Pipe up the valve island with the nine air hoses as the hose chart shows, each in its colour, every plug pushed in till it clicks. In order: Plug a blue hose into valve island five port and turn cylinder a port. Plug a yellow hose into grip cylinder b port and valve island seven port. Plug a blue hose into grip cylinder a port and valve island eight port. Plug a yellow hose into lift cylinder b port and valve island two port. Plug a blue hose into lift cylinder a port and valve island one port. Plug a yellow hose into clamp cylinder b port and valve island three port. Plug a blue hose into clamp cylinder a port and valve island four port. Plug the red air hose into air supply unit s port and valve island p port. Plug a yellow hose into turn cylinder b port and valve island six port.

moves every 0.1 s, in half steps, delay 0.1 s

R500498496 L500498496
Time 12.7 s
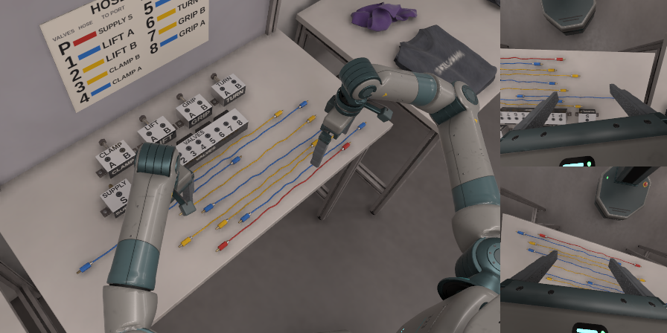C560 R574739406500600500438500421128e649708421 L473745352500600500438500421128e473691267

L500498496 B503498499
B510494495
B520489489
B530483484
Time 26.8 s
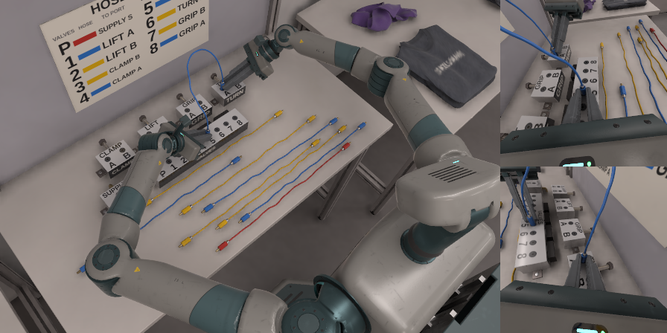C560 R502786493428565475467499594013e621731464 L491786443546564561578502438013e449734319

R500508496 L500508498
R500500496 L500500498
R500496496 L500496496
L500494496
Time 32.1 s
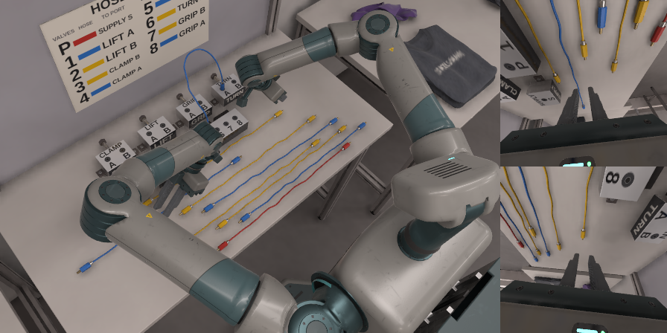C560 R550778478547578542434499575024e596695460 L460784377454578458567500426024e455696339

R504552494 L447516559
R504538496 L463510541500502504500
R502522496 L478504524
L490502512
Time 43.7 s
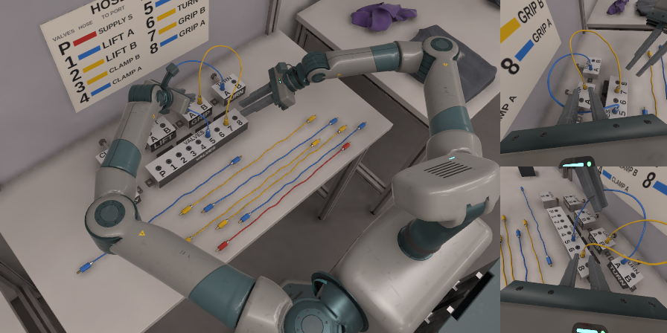C560 R518769458428569492487498599024e651712467 L475759460530571563589502455024e451708332

R542408493517486460500 L440422379463508527500
R540410483519486456500 L437444367461510527500
R537414467521486452500 L433468359459510529500
R531424451521484450500 L431484355457510529500
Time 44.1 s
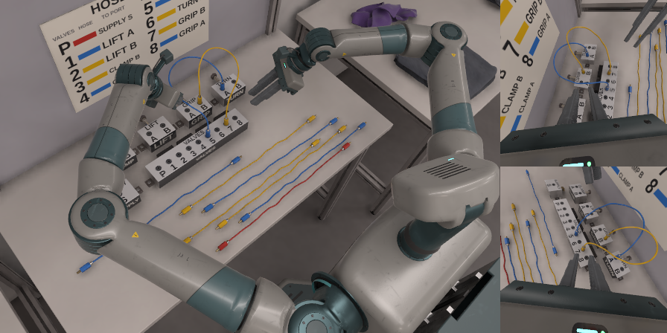C560 R525756458443582494479493598024e649699467 L467746444522585549587505451024e448692325

R523438432523484450500 L429494353457510529500
R516454418523484450500 L429498353457510529500e495448460
R508474408523486452500 L429498353457510529500
R502490402523486452500 L427498353457510531500
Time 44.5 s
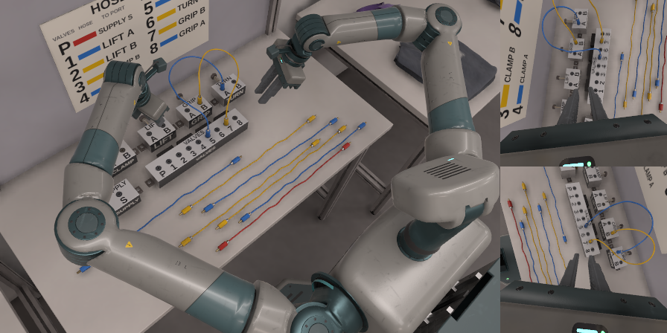C560 R529745448469595502467488594024e631682466 L455744419508596526583508445024e446681315

R500508402521486452500 L429498353457510531500
R498520404521484452500 L429498353457510531500
R498536410521484452500 L429498355457510529500
R498550418521486452500 L429498355457510529500
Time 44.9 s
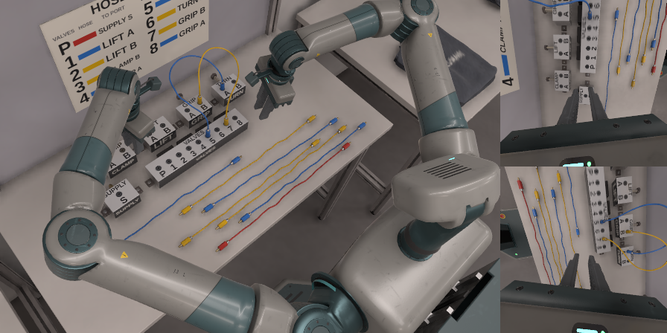C560 R529745434490599510458487590024e614675462 L445744399495600507579509439024e446676309

R499564430521486452500e341498439 L431500355457510529500e499478458
R499574440521486452500 L431502355459510531500
R501582452523484452500 L433512357459510531500
R499586462523484454500 L435526361459508531500
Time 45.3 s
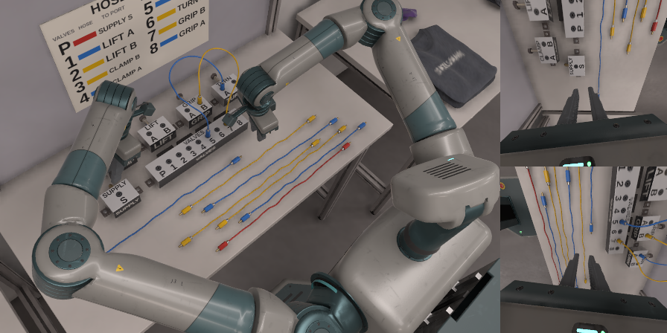C560 R529755423515596522448489585024e589673453 L434744377479597487574507433024e445673301

R497590472521484454500 L437548369457508529500
R490592484521486456500e374556417 L442570379459508529500
R482590498519488460500e384550414 L450592393463508527500e488540494
R472586511517488466500e400554418 L460610409470508523500e488548506
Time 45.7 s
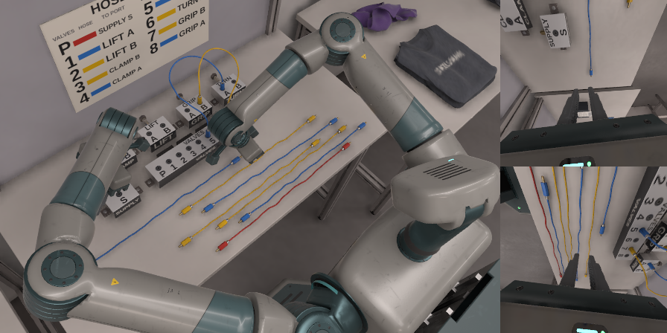C560 R528769418536587534439494579024e568681441 L424751356463587468570504429024e443675294

R461576525513490474500e421562432 L468620423476506518500e486560510
R457566537510492480500 L473626435482504514500e486568510
R455552545506494488500 L479622448488502510500
R459538545504496494500 L485612460492502506500
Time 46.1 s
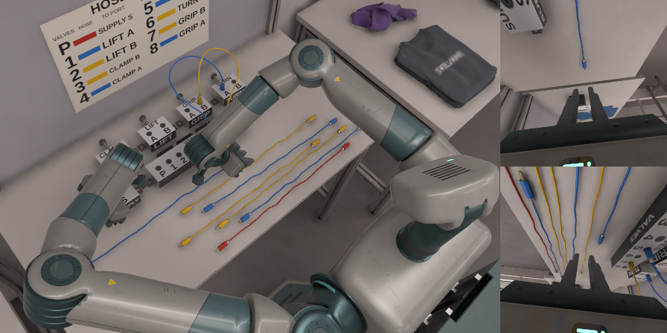C560 R521783421549575544434500575024e552692428 L416772342452576457567500426024e440686294

R467524539 L491590474
R475516530 L496566486
R486508520 L500540494
hold
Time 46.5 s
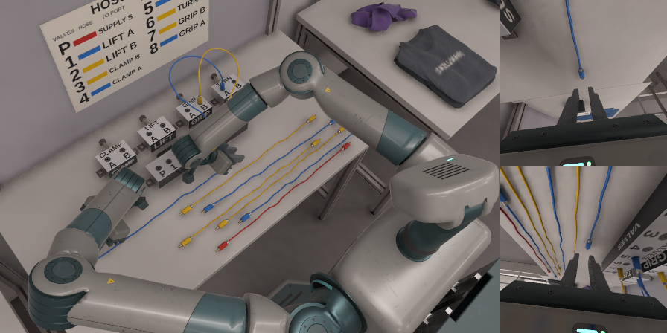C560 R516787427550574545433500574024e550695427 L414785337450574455567500426024e440692295

L504506500
L504500500
hold
hold
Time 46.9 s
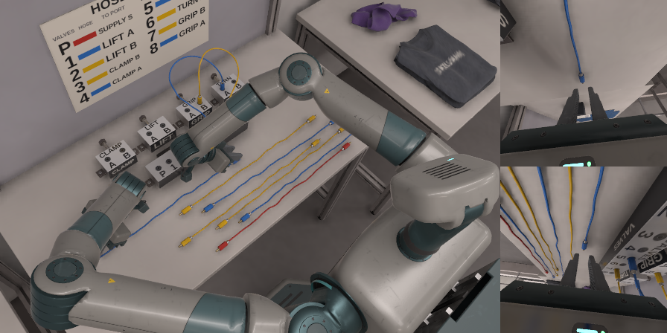C560 R515788428550574545433500574024e550696427 L415788337450574455567500426024e439693295

hold
hold
R504498502 L504496502
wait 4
R504510500 L504510500
R504524500 L504522500
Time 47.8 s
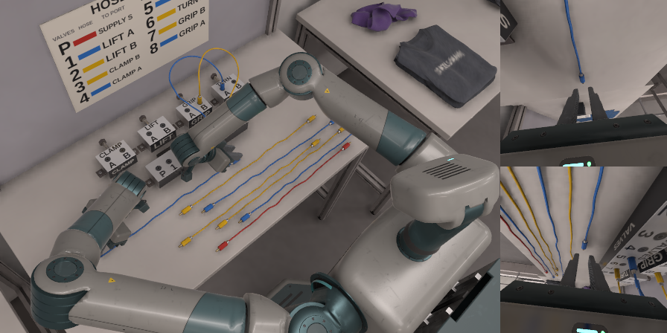C560 R515788428550574545433500574024e550696427 L415788338450574455567500426024e439694295

R504540500 L504538500
R504548500 L502546500
R504546500 L502544500
R504538500 L504536500
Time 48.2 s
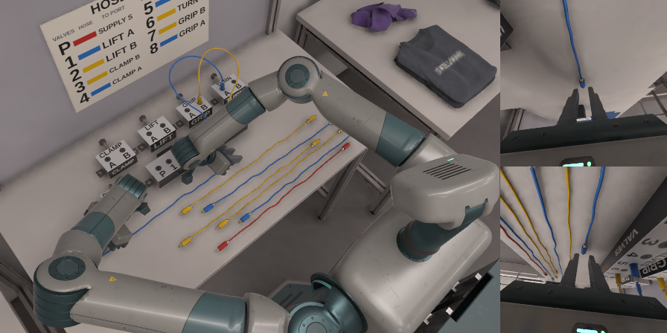C560 R515793429550574545433500574024e550699426 L415793338450574455567500426024e439696297

R504522500 L504522500e500524506
Le500516502
hold
R502500500500500500476 L502498498500500500476
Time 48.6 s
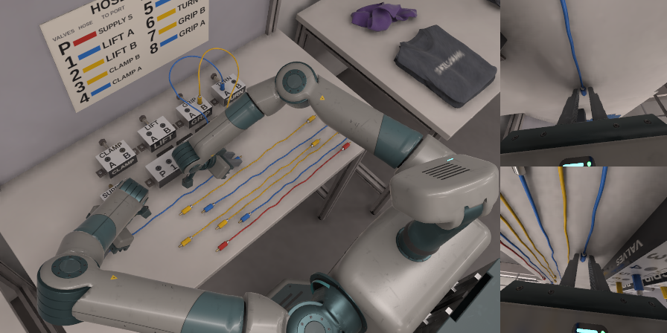C560 R515798429550574545433500574024e549703426 L415798338450574455567500426024e439700298

hold
hold
hold
hold
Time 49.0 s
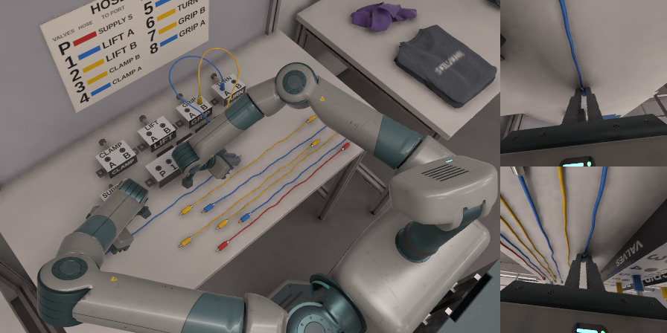C560 R515798429550574545433500574013e549704426 L415798338451574455567500426013e439700297

hold
R500486496 L508480504
R498474494 L512458508
R496452492498500502500 L518426514502500500500
R494434492498502504500 L520398514504500498500
R496416494494502508500 L520374514506498492500
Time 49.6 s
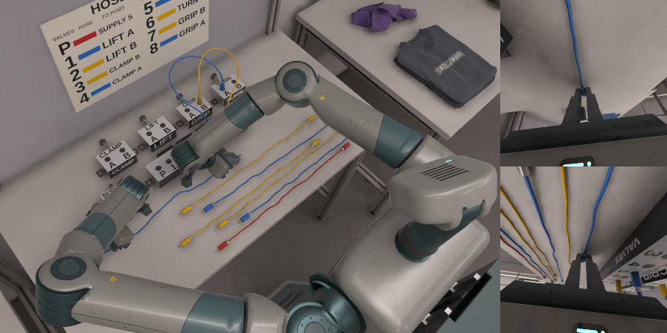C560 R515795428550574545433500574013e549702426 L416793339450574455567500426013e439698297

R500408496490504510500 L518360514508496488500
R502404500482506514500 L516354510512494482500e509424456
R504402502478508518500 L516352510514492476500
R506402502472510521500 L516350512519490468500
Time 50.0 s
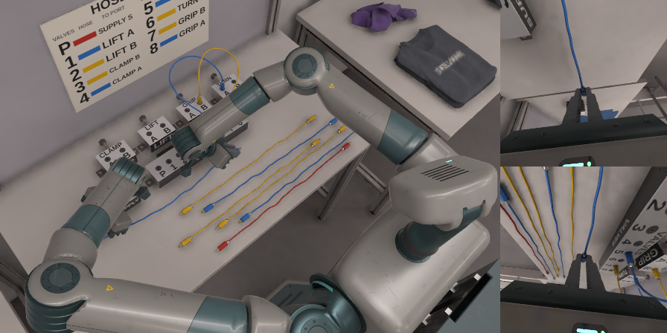C560 R514782427547578541434500575013e553692430 L418773341455579458568500426013e440687291

R506400502466510523500 L516352518521488464500
R508398504461514525500 L517356532521488460500
R512396508459516525500 L519364546521486458500
R518394514459518527500 L523384568521484456500
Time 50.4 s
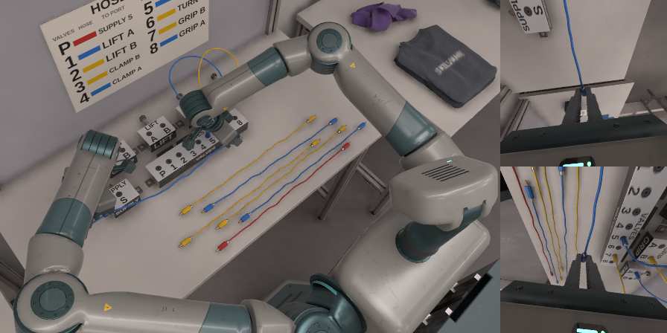C560 R514767428538589524438505578013e565682439 L420750344473590465572495430013e442677283

R520392522459518527500 L524406586523482456500
R521390532459520527500e607472556 L528434605525480458500e510488576
R523392542461522529500 L532458619527480461500e508502588
R523398558463522531500 L537478633529478463500e510510592
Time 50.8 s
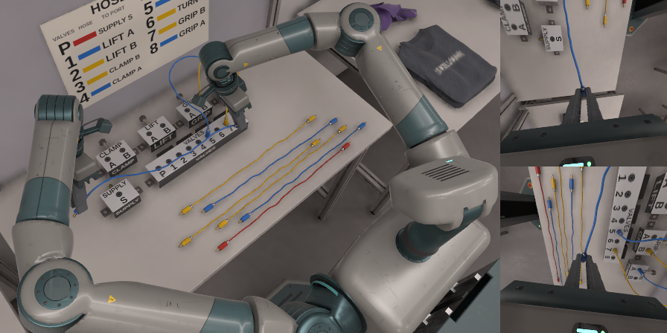C560 R516750431526597501444514582013e582676449 L423734356498597475575485436013e444673289

R523412570467522533500 L547490643531478465500
R518432576471522533500 L555496649531478469500
R514452576477522534500 L565498651533478475500
R507472568481520534500 L571498649532480479500
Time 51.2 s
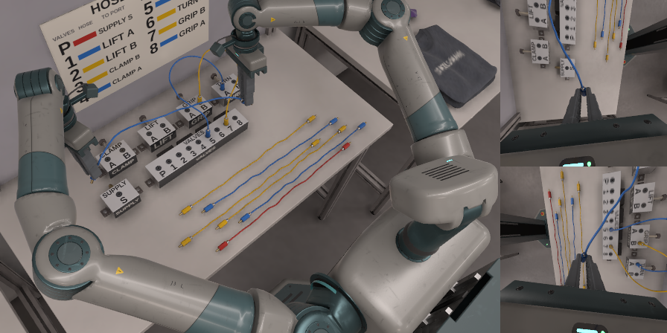C560 R519736441507598480451521585013e600674457 L430732377520598491579479442013e445675303

R501482560485518534500 L575498648534480483500
R493492548487518534500 L579498644534482485500
R489500542491516534500 L579498642536482487500e509524550
R485508536493516536500 L581500642536484489500e511522546
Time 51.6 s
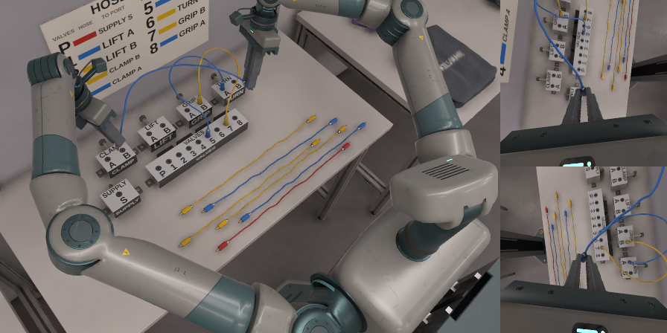C560 R520732451488595471457521588013e613679462 L440732401530595510582479447013e447679313

R483514534495514538500 L583498642538486491500e511522544
R483524530495514540500 L583498642540486491500e509528540
R481530530497514542500 L583498642542486493500
R483542528499514544500 L579500642544486493500
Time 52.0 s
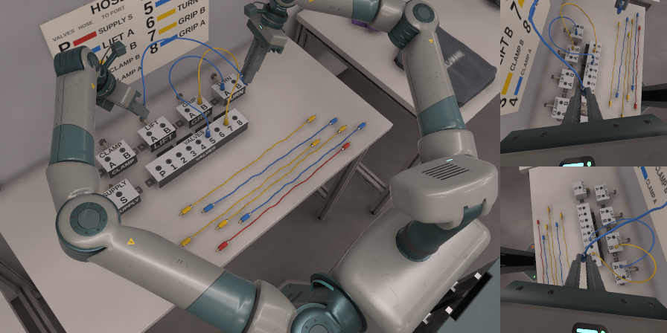C560 R517734457467590470460515590013e623685466 L453732423534589530585484451013e448681320

R487550526499512544500 L577504642546488495500
R492562522501510542500 L573516639544490497500
R494572520501508540500 L567532635542492497500
R496582516501506534500 L560560623536494499500
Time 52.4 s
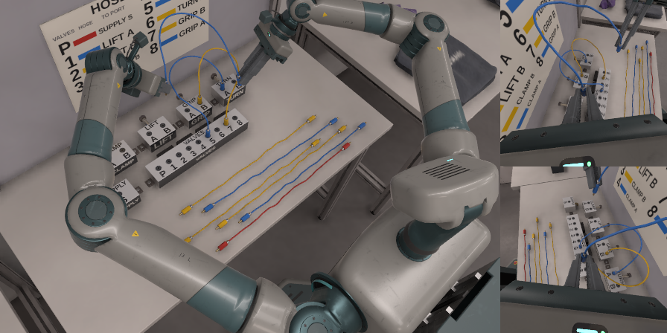C560 R514744461443578473464506593013e638699468 L466733449534577554589493454013e450689328

R500588512501504528500e544572499 L548586605530494499500
R500592506502504518500 L534612577e519586546
R502594500 L523630550514498500500e517590540
R500592498e502536498 L513638526e513588528
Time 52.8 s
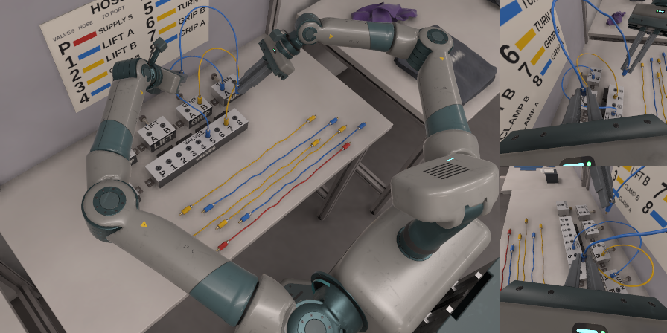C560 R514756464433570475466501594013e644707468 L473744464533569565590498456013e452698335

R502590496500500502500e494554498 L508638510
R500578498 L502622502
R500566498 L500604498
R500550498 L502580496
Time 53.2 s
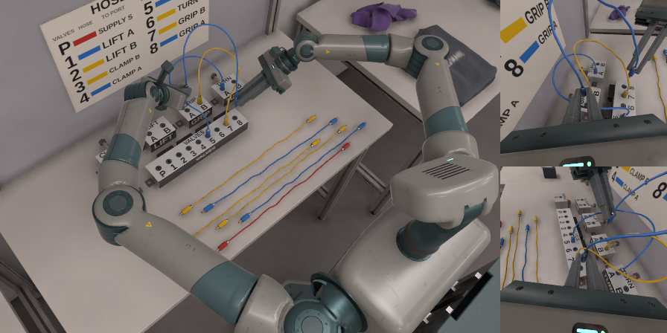C560 R514770464431568475466500594013e644714468 L474765468533567567590500456013e454711338

R500536496 L502558496
R500522496 L500534496
L500518496
hold
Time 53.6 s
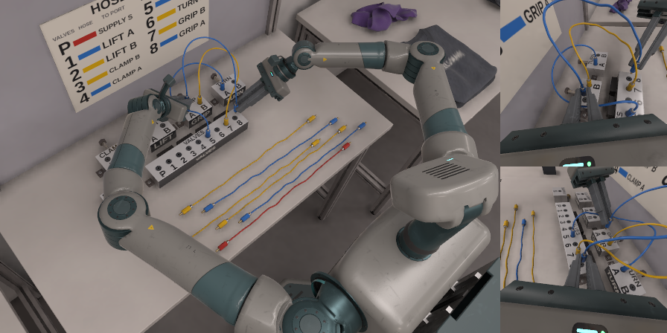C560 R514778464431568475466500594013e644719467 L474777468533567567590500456013e455718338

hold
hold
hold
hold
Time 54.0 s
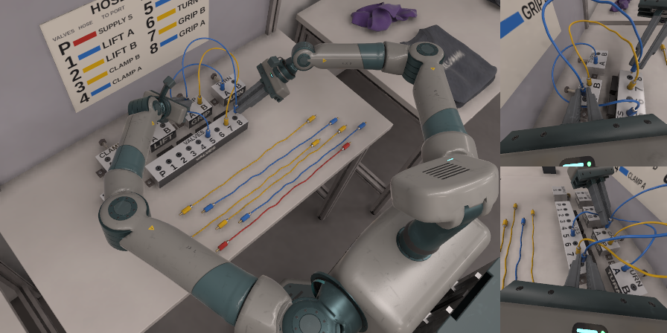C560 R514778464431568475466500594013e644719467 L474778468533567567590500456013e455719338

hold
R498496494 L500498494
hold
hold
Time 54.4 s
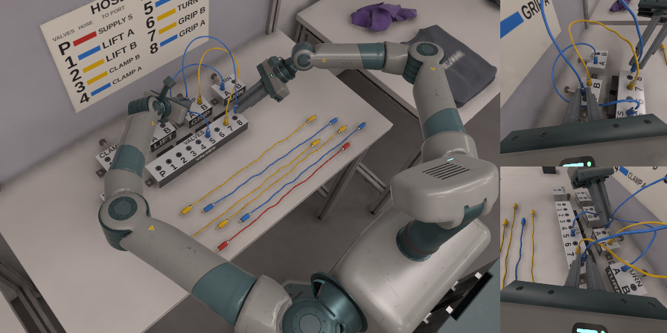C560 R514778464431568475466500594013e644719467 L474778468533567567590500456013e455719338

hold
hold
R500506494500500502500 L498504496
R500514492 L498510496
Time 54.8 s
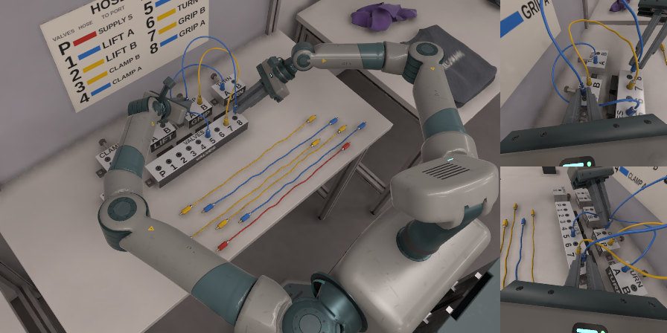C560 R513778463431568475466500594013e644719467 L474778468533567567590500456013e455719338

R500520492 L498516496
R500520494500500502500 L500518496
R500518496 L500518496
R500516496 L500516496
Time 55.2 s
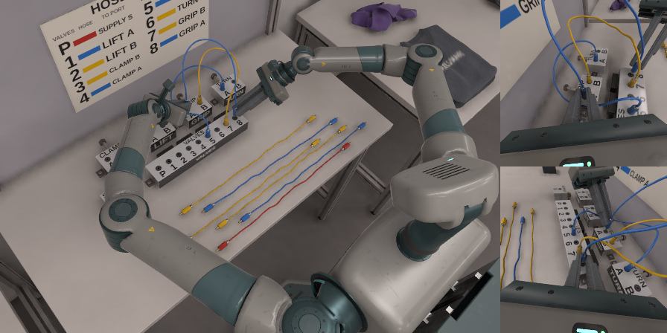C560 R514782463430567475466500594013e644721467 L474781467533567567590500456013e455721338

R500516498 L500516496
R500520498 L500520496
R500524498 L500524496
R500532496 L500532496500500500500
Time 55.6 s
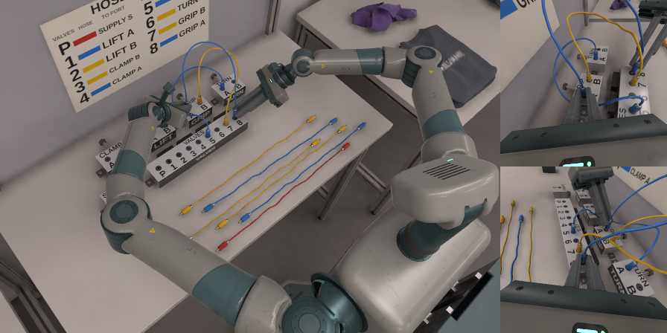C560 R514783463430567475466500594013e644722467 L474783467533566568590501456013e455722338

R500538496 L500540496
R498540496 L500542496
R498540496 L500542496
hold
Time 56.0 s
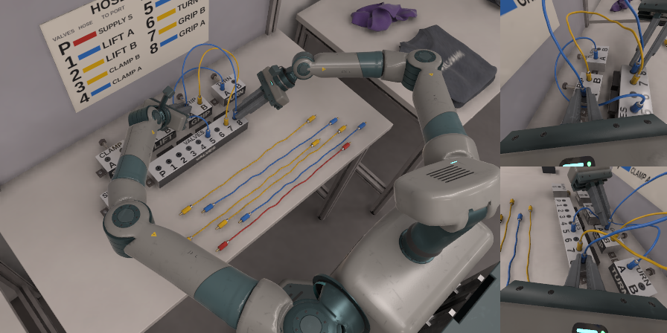C560 R514786463428565475466499594013e644725466 L474785468533564569590501456013e456726338

hold
hold
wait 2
R500518496 L500520496
R500508496 L500508496
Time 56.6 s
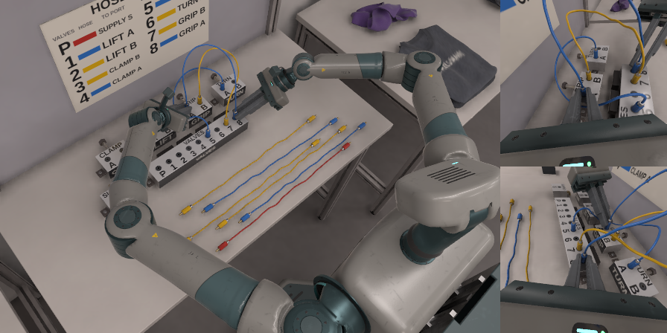C560 R514786463428565475466499594013e644726466 L474785467533564570590501456013e456727338

R500500496 L500502496
R500496494 L500496496
R500494494
L500494494
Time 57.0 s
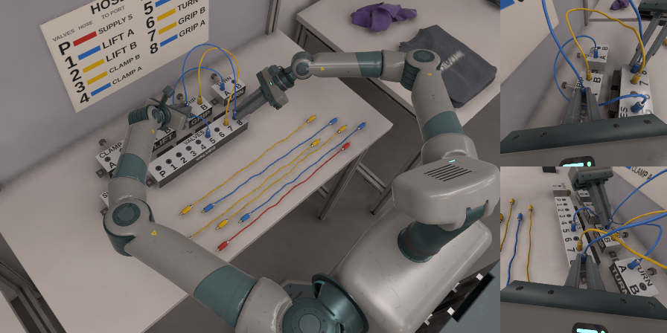C560 R514786463429566475466500594013e644725466 L474785468533565568590500456013e456725338

hold
hold
hold
hold
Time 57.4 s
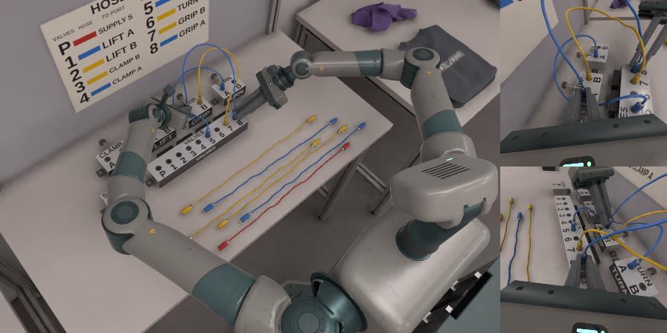C560 R513786463430567475466500594013e644724467 L474785468533566567590500456013e456724338

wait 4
R500496496500500500500 L502496496
hold
hold
hold
R500496496500500500511 L502496494500500500511
hold
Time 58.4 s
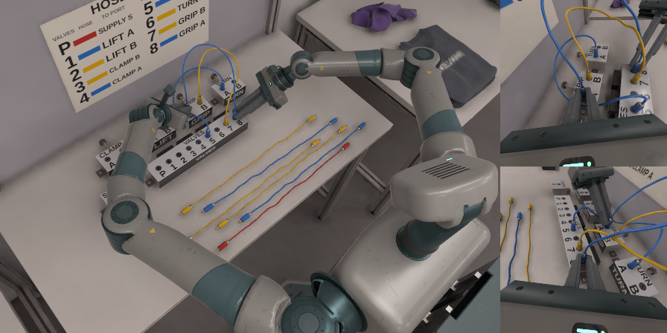C560 R513786463430567475466500594013e643723467 L474785468533566567590501456013e456724338

hold
hold
R504498498 L498496496
R512486502 L492484484
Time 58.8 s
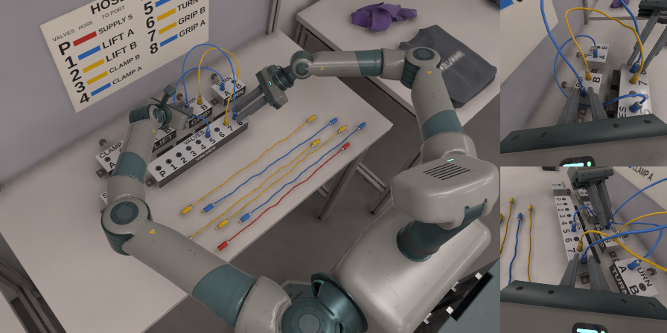C560 R513785463430567475466500594024e643723467 L474785467533566567590501456024e456724338

R526470507 L485464468
R542448511 L477438450
R552430515502498498500 L471414437496500502500
R558412517504498492500 L469392433490502508500
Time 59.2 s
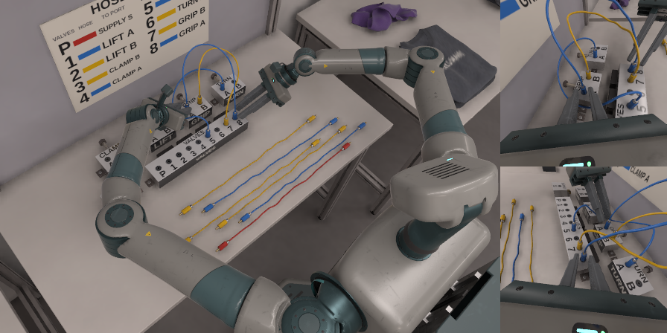C560 R518781464430567475466500594024e649720466 L472780463533566567590501456024e451718331

R560400519510496484500 L469378431482504514500
R556396515515494474500 L473376433474508519500
R554398515521492466500 L477380432466508523500
R550404513523490460500e468404505 L487392428461510527500
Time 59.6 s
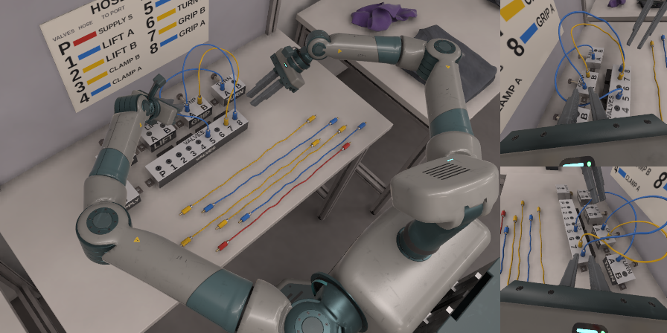C560 R526768467435572477465498594024e653713466 L467764454529573562589503455024e448706327

R550410513525490456500e460402503 L496408418457510531500
R556418511527490455500e456410501 L506428406457510531500
R566426511527490453500e460416497 L516444396457510531500
R576436510529490453500e466426495 L522462388457510531500e526404501
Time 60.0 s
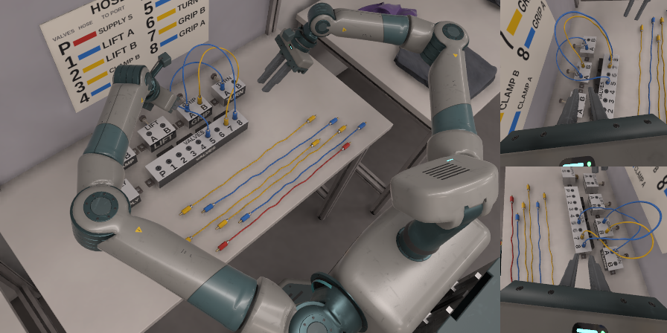C560 R533754470453587484459494591024e650699467 L466749442520588544586506449024e450687327

R582448508529490453500e472434493 L528476385455510531500e528414503
R590462506527490453500e476444494 L532486385455510531500
R594476506527490453500e480452494 L536494385455510531500
R596488506527490453500e486460494 L536498385457510533500
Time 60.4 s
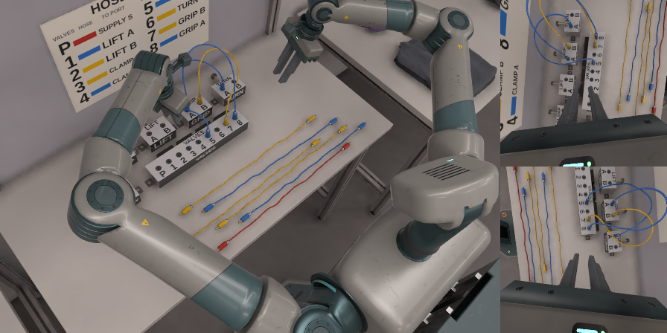C560 R546745471476597496453492588024e646688466 L470744425506597523582508443024e454673325

R598500504527490453500e486466494 L536504385457510533500
R596512504527490455500 L536512385457510531500
R592526502527490455500 L536524387455510531500
R582544502527490453500 L536536393455510531500
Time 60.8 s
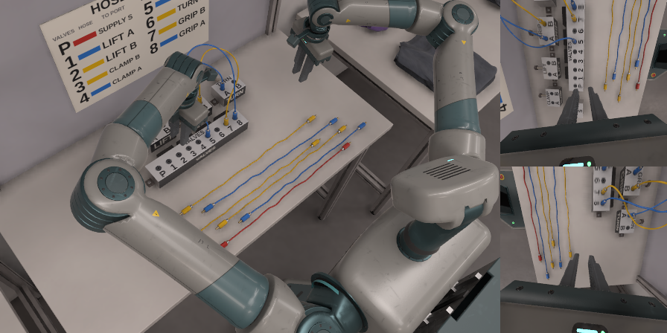C560 R563745472503599512445492583024e646682465 L476745406488599498577509436024e459662327

R572558501527490453500 L534552399455510531500
R558572501527490453500 L530566407457508531500
R544582501527490455500e424504504 L526578416457508531500
R532590499529490455500e402502502 L523592426459508531500
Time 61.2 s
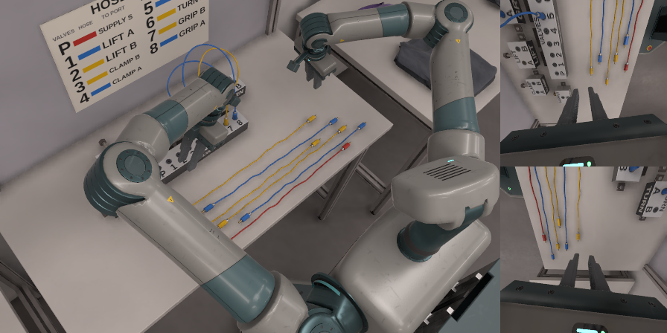C560 R573753473523594525440494580024e641682465 L481752392473594479573506432024e464661334

R526596499527490457500e390514500 L519604434459510529500
R522604498525492460500e394538502 L511618444463508527500
R518608498521492468500e406558502 L503624458470508521500
R514604498514494478500e428564503 L490618482480504516500
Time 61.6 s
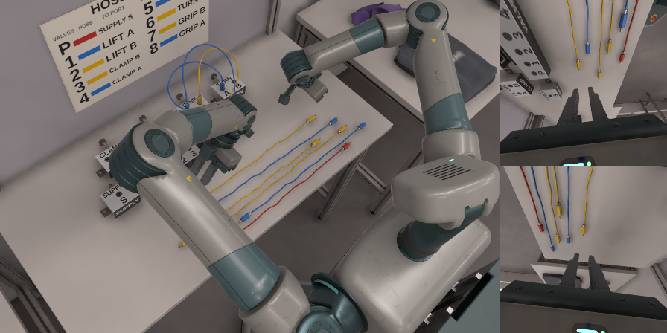C560 R578770474545580540434498576024e623686466 L484770381455580460568502427024e472672352

R510592496508496488500 L480600502
R506570496 L474574513496502504500
R502550494 L476548516
R500528496 L484526514
